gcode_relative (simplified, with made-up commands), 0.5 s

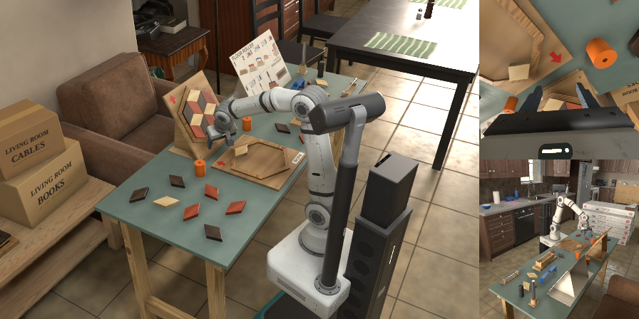R 587 11 109, 40 -16 -90, 35 94 -1, 68. Base. Camera -551 1069 1179, 56 -58 -60, -72 -69 0

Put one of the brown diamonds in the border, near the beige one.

G91 G1 X21.9 Y122.5 Z-4.7 A0.2 B1.2 C28.8 S68.2
